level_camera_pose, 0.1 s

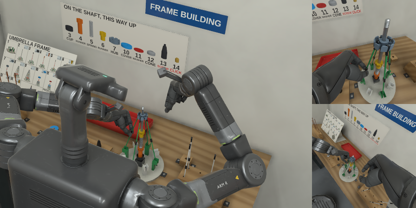R 91 824 1107, -30 95 0, 2 0 100, 5, tips 15 33 124, 15 61 126, 6 43 74, -10 40 66, -22 39 60. L -37 1079 1265, 48 86 -16, -36 3 -93, 0, tips 15 -37 124, 16 -53 126, 6 -44 65, -10 -42 57, -22 -42 52. Base. Camera 1247, 4 59 80, 100 -6 0
R523706527470595500502500600005t500500500i500500500m500500500r500500500l500500500 L491770566548586484464503407000t500500500i500500500m500500500r500500500l500500500 B500500500

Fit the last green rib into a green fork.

Rt500499500l500500499 L491771566548586484464503407000t500492498i501507498
